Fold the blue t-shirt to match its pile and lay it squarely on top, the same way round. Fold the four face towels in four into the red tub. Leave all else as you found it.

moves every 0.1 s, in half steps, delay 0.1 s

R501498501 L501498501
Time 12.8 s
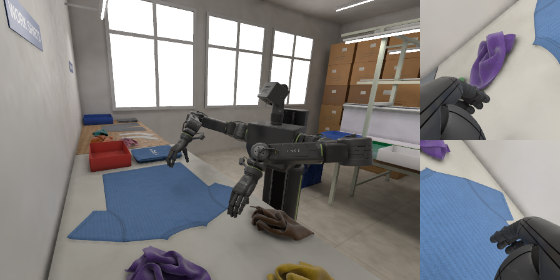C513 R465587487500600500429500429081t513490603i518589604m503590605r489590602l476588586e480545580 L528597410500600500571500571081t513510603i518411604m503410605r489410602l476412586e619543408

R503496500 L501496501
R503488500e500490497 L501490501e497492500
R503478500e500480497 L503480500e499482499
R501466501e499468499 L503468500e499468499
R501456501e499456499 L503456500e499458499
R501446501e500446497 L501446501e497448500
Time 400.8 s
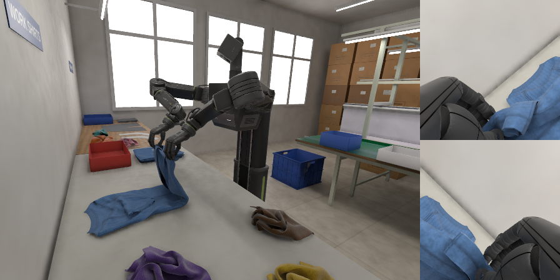C513 R434568485487599491418484445003t515534603i517550605m504549605r490545602l477546592e423497561 L459568448486599490582517554004t514466603i518450605m503450605r489454603l477454592e526498410

R423568451496500504500 L421568447e472552509
R430568455496500504500 L430568452496500504500
R451550470 L451550467
R474528484 L476526482
hold
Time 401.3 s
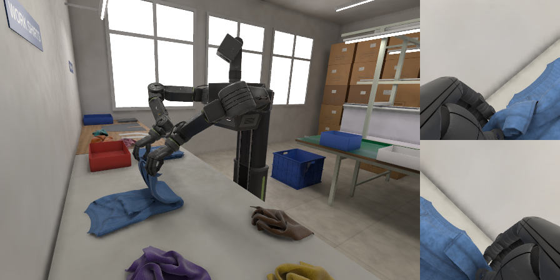C513 R419581476485598490418482446003t515534603i517550605m504549605r490545602l477546592e423505556 L444581438484598489582520554004t514466603i518450605m503450605r489454603l477454592e521506411

hold
hold
hold
hold
L500500500
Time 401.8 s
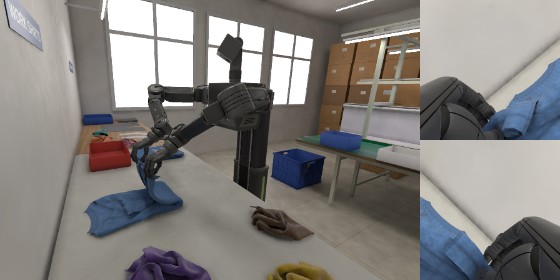C513 R419581476484598489418481446003t515534603i517550605m504549605r490545602l477546592e423506556 L444581438483598488582520554004t514466603i518450605m503450605r489454603l477454592e522506411

R500500500 L500500500
L500500500
hold
hold
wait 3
R501496501e500502500 Le503504500
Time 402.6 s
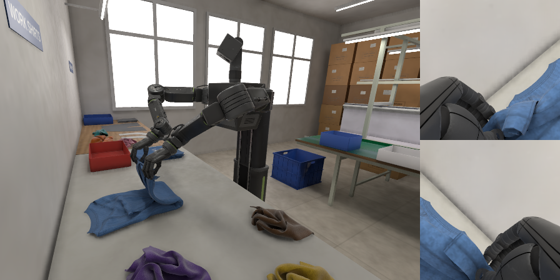C513 R419581476484598489418481446003t515534603i517550605m504549605r490545602l477546592e423506556 L444581437483598488582520554004t514466603i518450605m503450605r489454603l477454592e521507411

Re500504503 L503496500
Re500508503 Le504508498
Re500512506 Le506508500
Re500516506 Le507514498
Re502518507 Le508518497
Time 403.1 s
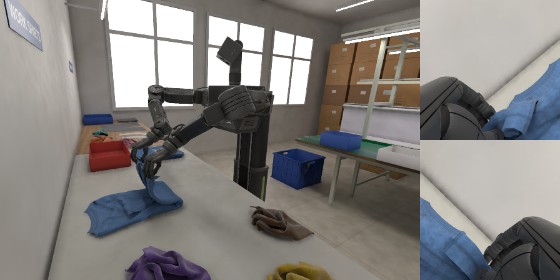C513 R419581476484598489418481446003t515534603i517550605m504549605r490545602l477546592e423507557 L444581437483598488582520554004t514466603i518450605m503450605r489454603l477454592e522508411

Re503518508 Le510520498
Re502520510 Le510522498
Re503522508 L501498501e510522498
Re503522508 Le508520500
Re503522508 L501498501e508520500
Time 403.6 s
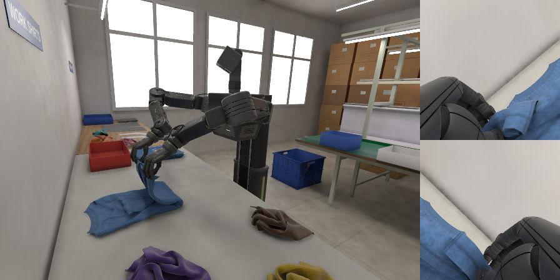C513 R419581476484598489418481446003t515534603i517550605m504549605r490545602l477546592e424511559 L444581437483598488582520554004t514466603i518450605m503450605r489454603l477454592e525512410

Re504520507 L501500501e508520500
R501500501e503518506 L501500501e507518501
Re503514503 Le504514501
R501500501
hold
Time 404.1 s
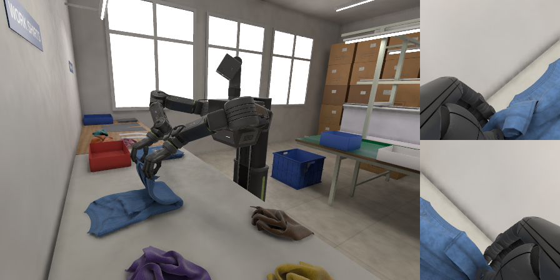C513 R419581476484598489418481446003t515534603i517550605m504549605r490545602l477546592e424514561 L444581437483598488582520554004t514466603i518450605m503450605r489454603l477454592e526515410

hold
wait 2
R481526488500500503500 L481526488500500503500
R461552474499502504500 L458552474
R444574463497502506500 L441576463499500504500
R437582459497500506500 L435582458e455556518
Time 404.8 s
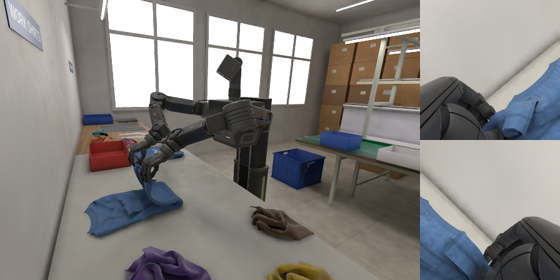C513 R414588472483598489418480446003t515534603i517550605m504549605r490545602l477546592e424519558 L439588434482598488581521554004t514466603i518450605m503450605r489454603l477454592e523520411

R436582460e500556456 L437582456499500504500e459554519
R440580462497500506500e505554455 L440580459497500506500e458556521
R444578463496500504500e506554453 L443578462e460560525
R445576464496500504500 L445576464e460562528
R447574466 L448574464497500503500e458556532
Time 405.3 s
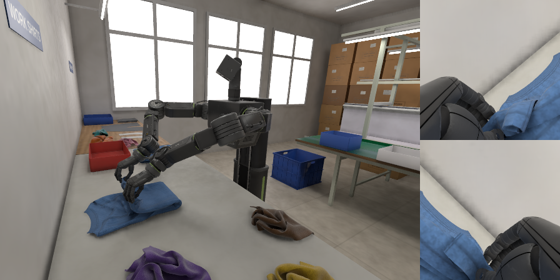C513 R401604464480597488419477447003t515534603i517550605m504549605r490545602l477546592e424530549 L426604426480597488581523554004t514466603i518449605m503450605r489454603l477454592e515531415

R453568468497500503500 L453568468497500503500
R468548478 L467548477
R484524490497500503500
hold
hold
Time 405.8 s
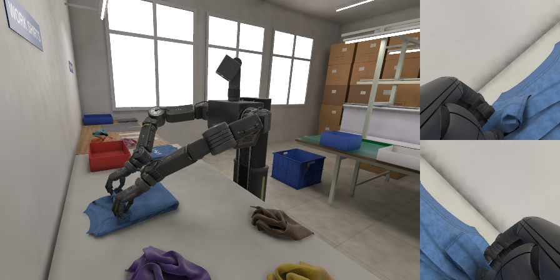C513 R395613460479597487419475447003t515534602i517550605m504549605r490545602l477546592e426537544 L419613421479597487581525554004t514466603i518449605m503450605r489454603l477454592e510538420

hold
R500500500 L501500501499500501500
hold
hold
hold
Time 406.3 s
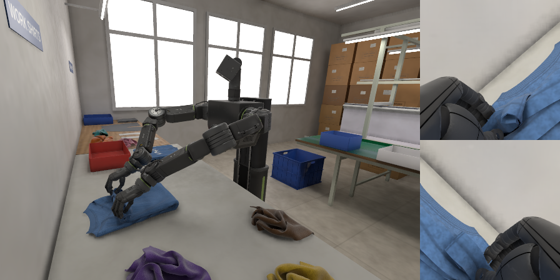C513 R394613460479597486419475447003t515534602i517550605m504549605r490545602l477546592e426538544 L419614421479597486581525553004t514466603i518449605m503450605r489454603l477454592e510538420

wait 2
R501500501
R501508501 L501508501
R502516504501500499500 L501516501501500499500
R502522504 L501522501
R500524503m500495498 L500522500
R499516499t499509497i500492498m500496499r500501500l499502500 L499514499t500491497i500508497m500504499r501499499l500498500
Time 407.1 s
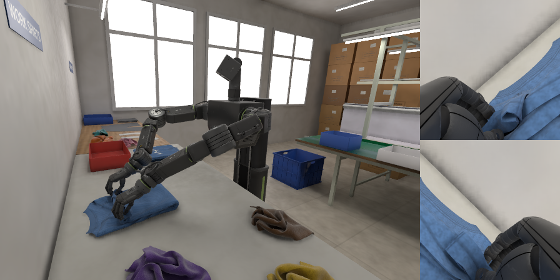C513 R394617460479597487419476447003t515534602i517550605m504549605r490545602l477546592e426540543 L419617421479597487581524554004t514466603i518449605m503450605r489454603l477454592e510540420

R496506496t498499500i500499499m500501499r499505500l500504500 L496506496t500501500i500502499m500500499r501495499l500494500
R490498493t498492502i500503500m500504500r500508500l499509500 L490498493t499508502i500498500m500497500r501493499l500493500
R484496490i500502500m500503500l500505499 L484496490t499508502r500494500l500494500
R477496486t498488501i500507500m500506500r500508500l500508500 L477494486t499512502i500494500m500494501r500493500l500493500
R470496482t498492501i500503500m500503500r500503500l500504500 L471494481t499508501i500497500m500498501r500497500l500496500
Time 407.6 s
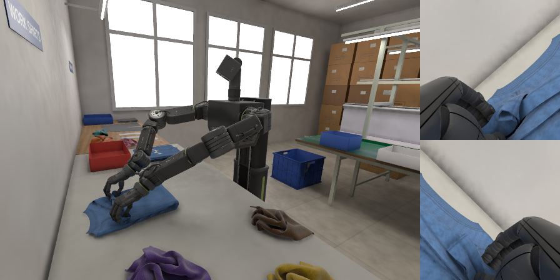C513 R392617458480597487419476447014t513526604i518553605m503554605r490553602l477553592e427541541 L417617420480597487581524554015t513474605i518447605m503446605r490447602l477446592e508542422

R464496477t498488500i500507500m500506500r500507500l500508500e513504466 L464494477t499512500i500493500m500494500r500493500l500493500
R460496473t499493500i500502500m500502500r500503500l500504500 L460496473t500502500i500499500m500499500r500498500l500498500
R456496471t500490499i500506500m500506500r500507500l500507500 L457498470t500504500i500494500m500494500r500493500l500493500
R455496468t500495500i500502500m500502500r500502500l500503500 L454498470t501498500i500499500m500498500r500498500l500498500
R455496468t501493500i500506500m500506500r500506500l500506500e527534457 L454498470t500504500i500493500m500493500r500493500l500493500
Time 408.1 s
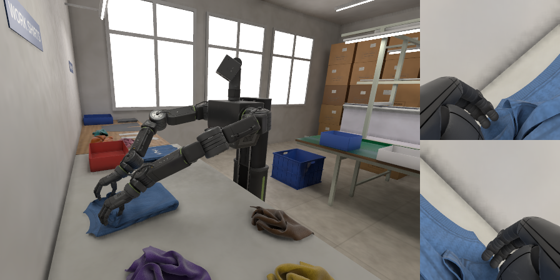C513 R383617453480597487419476447035t512513604i518560605m503561605r490561602l476563592e430542534 L408617414480597487581524554030t512482605i518440605m503440606r490439602l476438592e503544428

R454494470t501500500e532538458 L456494471t500500499i500499500m500499500r500499500l500499500
R460486475t501501500i500505500m500505500r500505500l500505500e529532461 L461486474t500505500i500495500m500495500r500495500l500495500
R466472478 L467472477
R477452484 L477450484
R484434490 L486432489
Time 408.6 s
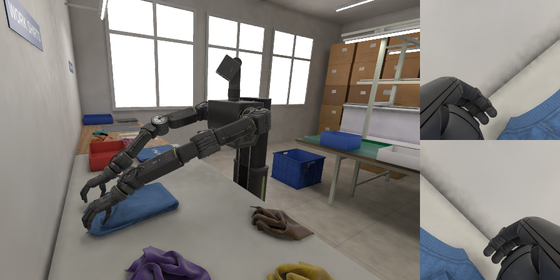C513 R375614447480597487419476447041t513512604i518566605m503566605r490566602l476568592e435546527 L400614408480597487581524554039t512486605i518435605m503435605r490434602l476433592e497547436

R494416497 L496416496
R500412500 L501412499
R504432501 L504434501
L504462501
hold
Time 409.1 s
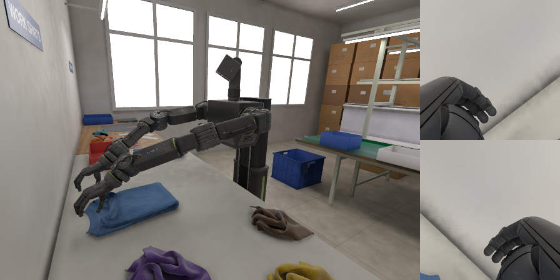C513 R374600446479597487419476447041t513513604i518566605m503566605r490566602l476568592e432538530 L399600408479597487581525553040t512487605i518435605m503434605r490434602l476432592e498538432

hold
hold
L506498503
hold
hold
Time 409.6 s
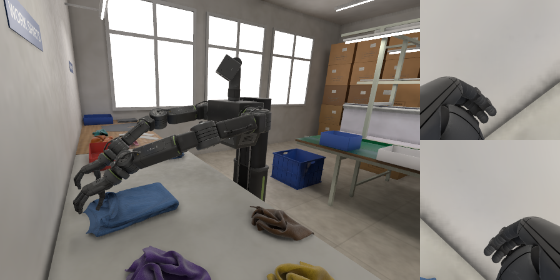C513 R374599446479597487419476447041t513513604i518566605m503566605r490566602l476568592e431538530 L398599407479597487581525554040t512487605i518435605m503434605r490434602l476432592e498538432

R503498503
hold
hold
R504498504 L506498503
L507498504
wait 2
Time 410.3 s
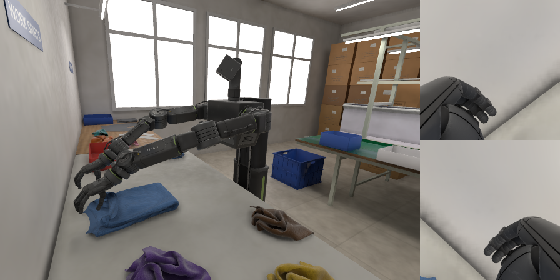C513 R374599446479597487419476447041t513513604i518566605m503566605r490566602l476568592e431538531 L399599408479597487581525554040t512487605i518435605m503434605r490434602l476432592e499538431

hold
hold
R524494515503500497500 L524494515503500497500
R544490529504500493500e482470533 L546490527504500493500
R562488540507500490500 L563488538507500490500
R567486545507500490500 L569486541508500489500
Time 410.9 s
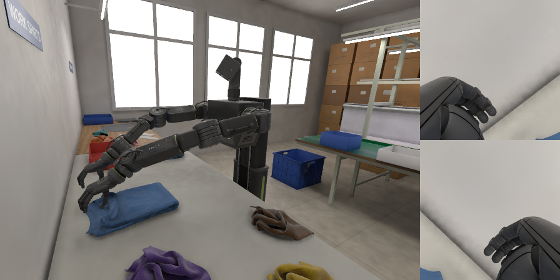C513 R379598450482598488418479446041t513513604i518566605m503566605r490566602l476568592e429534535 L404599411482598488581521554040t512487605i518435605m503434605r490434602l476432592e503534426

R569488544508500489500 L570488542508500489500
R569490544508500489500 L569488541508500489500
R567490542510500487500 L567488542508500489500
R569490544510500487500e491474536 L570488542510500487500e531472474
R569488544508500486500e491472533 L570488542510500487500e532466478
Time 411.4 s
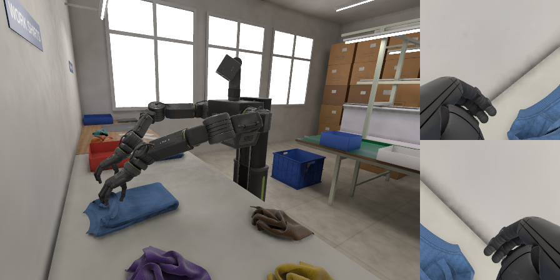C513 R393597458490599494417488446041t513513604i518566605m503566605r490566602l476568592e425529545 L418597419489599494583512555040t512487605i518435605m503434605r490434602l476432592e511528418

R566488541508498489500 L567490540508500489500
R547492532505500491500 L549492530505500491500
hold
R510498507
hold
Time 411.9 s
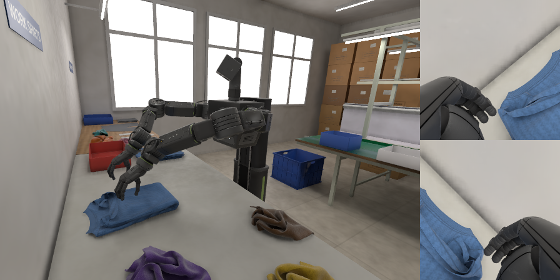C513 R401595464495600497417494445041t513513604i518566605m503566605r490566602l476568592e424525549 L426595425495600497583506555040t512487605i518435605m503434605r490434602l476432592e515524416

hold
hold
hold
R516508504501492499500 L501508525501508499500
R527520507501484499500 L500518550501518499500
R534530508501478499500 L497528567500524497500
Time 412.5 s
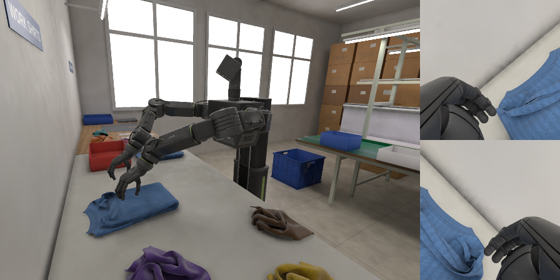C513 R403596464496600498418495443041t513513604i518566605m503566605r490566602l476568592e424526550 L426597427495600498585505553040t512487605i518435605m503434605r490434602l476432592e515525416

R534532508501476499500 L494532569500528497500
R530534506501476499500 L493534562500528497500
R524534504501474499500 L493536554501528499500
R518536501501474499500 L494536544501526499500e481520515
R516538501503476497500 L495536537501526499500e483518514
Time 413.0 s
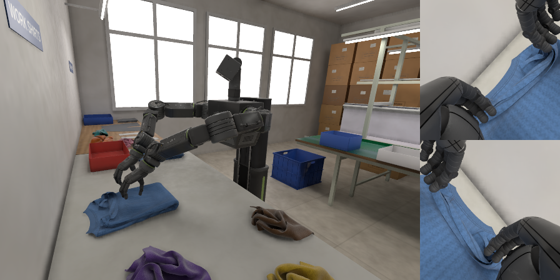C513 R409604465497600498431497428041t513513604i518566605m503566605r490566602l476568592e424529552 L425605440497600499594503534040t512487605i518435605m503434605r490434602l476432592e511529419

R511538500503476497500e501514493 L496538527501526499500e486516512
R508540500501478499500e501512490 L496538518501526499500
R503542497500482500500e504520487 L496544507501518499500
R498548496500490500500 L494548500
R490544493 L490546493500504500500
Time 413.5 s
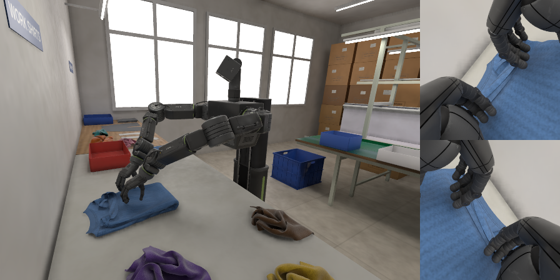C513 R409612464498600499440498420041t513513604i518566605m503566605r490566602l476568592e424533550 L423612443498600500598502521040t512487605i518435605m503434605r490434602l476432592e508533421

R486540489 L484540490
R478526485 L478526485
R471512481 L473512482500500503500
R464504477499500501500 L466504475
R458500471 L458500471
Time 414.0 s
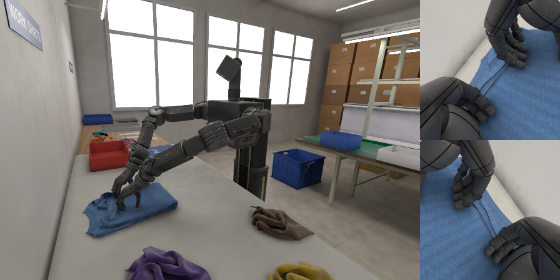C513 R404618461498600499441498419041t513512604i518566605m503566605r490566602l476568592e425537546 L418618440498600500598502520040t512487605i518435605m503434605r490434602l476432592e505538424

R454500470497500503500e513508457 L454498467499500504500
R453498468 L453498466e477528530
R453500468497500503500 L454500467499500504500
R453500468496502502500 L454502467
R453500468494502503500 L453502468499500504500
